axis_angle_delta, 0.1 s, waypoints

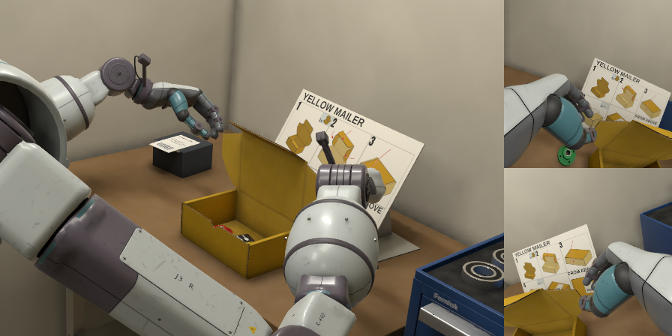R 848 -107 196, 22 78 -58, 96 -27 0, 22, tips 21 37 153, 30 79 155, 6 79 154. L 852 311 199, 20 -80 -57, -97 -24 0, 22, tips 21 -37 153, 30 -79 154, 6 -79 154. Base. Camera -324 -1127 873, 63 68 -38, 75 -65 7

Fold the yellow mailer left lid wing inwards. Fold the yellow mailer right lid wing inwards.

right position: 0.4 0.7 0.0; gripper: 2.0; thumb: 0.0 0.2 0.0; index: 0.0 -0.2 0.0; middle: 0.0 -0.2 0.0
left position: 0.8 -0.7 0.0; rotation: 0.90 0.19 -0.39 0.5; gripper: 2.2; thumb: 0.0 -0.1 0.0; index: 0.0 0.0 0.0; middle: 0.0 0.1 0.0
base: 0.0 0.0 0.0
